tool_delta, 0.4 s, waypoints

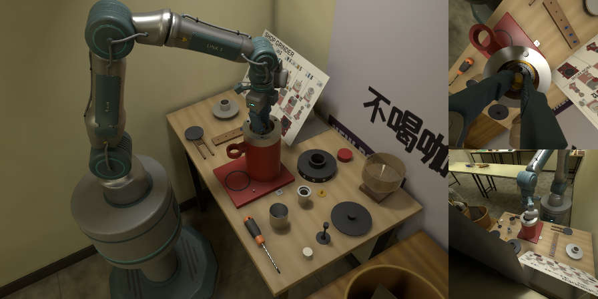R 51 743 805, 1 100 3, 55 -3 83, 20. Base. Camera 980, -7 73 68, 100 10 0

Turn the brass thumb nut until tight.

R494496500500496598480 B500500500
